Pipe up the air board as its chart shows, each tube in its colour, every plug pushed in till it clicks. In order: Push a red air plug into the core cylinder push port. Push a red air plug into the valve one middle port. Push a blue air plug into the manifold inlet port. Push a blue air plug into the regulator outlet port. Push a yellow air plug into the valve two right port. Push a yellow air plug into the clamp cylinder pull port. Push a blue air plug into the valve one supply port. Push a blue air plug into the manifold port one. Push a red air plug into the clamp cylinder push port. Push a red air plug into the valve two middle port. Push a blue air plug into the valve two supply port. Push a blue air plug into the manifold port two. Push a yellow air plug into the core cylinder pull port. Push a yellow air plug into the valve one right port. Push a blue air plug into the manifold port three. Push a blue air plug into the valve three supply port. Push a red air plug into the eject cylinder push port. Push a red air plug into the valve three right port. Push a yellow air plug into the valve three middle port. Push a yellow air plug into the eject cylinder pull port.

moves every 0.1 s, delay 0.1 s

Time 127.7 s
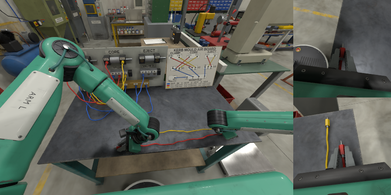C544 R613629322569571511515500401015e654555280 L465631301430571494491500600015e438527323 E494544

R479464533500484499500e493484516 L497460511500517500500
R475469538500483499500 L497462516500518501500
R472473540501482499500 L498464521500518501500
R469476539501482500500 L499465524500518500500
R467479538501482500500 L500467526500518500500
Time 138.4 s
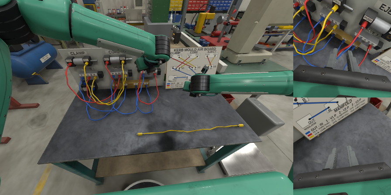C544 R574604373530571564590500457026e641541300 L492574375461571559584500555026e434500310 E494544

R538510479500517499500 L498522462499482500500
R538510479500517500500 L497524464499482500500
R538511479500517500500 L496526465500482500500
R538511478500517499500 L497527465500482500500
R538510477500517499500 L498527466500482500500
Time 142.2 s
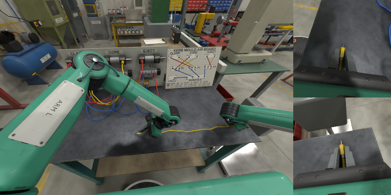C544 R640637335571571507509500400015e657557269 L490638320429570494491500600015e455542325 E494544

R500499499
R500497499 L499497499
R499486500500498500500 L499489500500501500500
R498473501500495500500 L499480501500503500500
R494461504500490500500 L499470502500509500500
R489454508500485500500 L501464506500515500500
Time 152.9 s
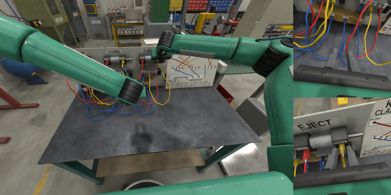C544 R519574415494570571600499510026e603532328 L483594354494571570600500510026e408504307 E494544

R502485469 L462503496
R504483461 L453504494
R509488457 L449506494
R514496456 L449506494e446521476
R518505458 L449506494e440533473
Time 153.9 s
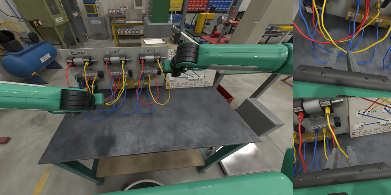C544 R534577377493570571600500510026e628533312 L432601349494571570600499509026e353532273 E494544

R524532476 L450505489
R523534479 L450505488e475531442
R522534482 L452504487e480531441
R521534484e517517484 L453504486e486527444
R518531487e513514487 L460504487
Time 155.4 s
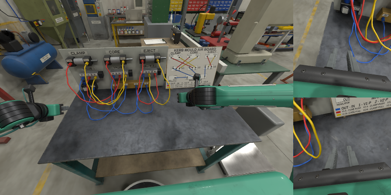C544 R551605362494571571600499510026e643548299 L393605339494571570600500509026e338554229 E494544

hold
hold
hold
hold
hold
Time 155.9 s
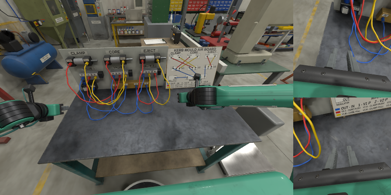C544 R552605362494571571600499510026e643548299 L393605339494571570600500509026e338554229 E494544

hold
hold
hold
hold
hold
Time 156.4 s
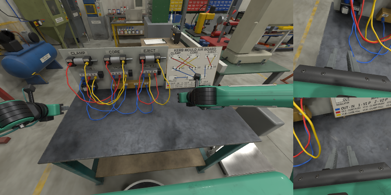C544 R552605362494571571600499510026e643548299 L393605339494571570600500509026e338554229 E494544

done
